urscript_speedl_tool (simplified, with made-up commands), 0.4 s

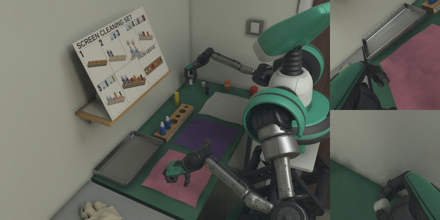R 104 953 1654, 0 100 -1, -79 1 61, 15, tips 14 30 124, 24 60 125, 7 60 125, -10 42 56, -22 42 51. L 1 943 850, 1 100 0, 87 -1 -49, 47, tips 15 -16 124, 24 -77 125, 7 -78 125, -10 -40 66, -22 -39 60. Base. Camera 1029, -3 57 82, 100 5 0

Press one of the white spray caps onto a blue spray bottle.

right: speedl(in_tool([0.077, -0.041, -0.067, 0.00, -0.01, -0.06]), a=5)
right: rq_move(255)
right: set_thumb([0.000, 0.000, 0.000])
right: set_index([0.000, 0.000, 0.000])
right: set_middle([0.000, 0.000, 0.000])
right: set_ring([0.000, 0.000, 0.000])
right: set_little([0.000, 0.000, 0.000])
left: speedl(in_tool([0.000, 0.000, 0.000, 0.00, 0.00, 0.00]), a=5)
left: rq_move(131)
left: set_thumb([0.000, 0.000, 0.000])
left: set_index([0.000, 0.000, 0.000])
left: set_middle([0.000, 0.000, 0.000])
left: set_ring([0.000, 0.000, 0.000])
left: set_little([0.000, 0.000, 0.000])
set_base([0.000, 0.000, 0.000])
